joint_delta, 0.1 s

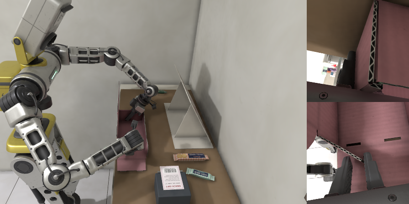R joints 35 40 -34 94 88 -90 119, 423 -151 46, -14 61 -78, 99 11 -9, 20. L joints 90 12 -122 58 -49 92 36, 429 112 33, -59 0 -81, 0 -100 0, 9. Torso joints 466. Base. Camera 432 -978 808, 10 85 -52, 99 -9 6

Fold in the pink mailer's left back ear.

R575437441434481433502499 L487492498479505515491499 B500500500
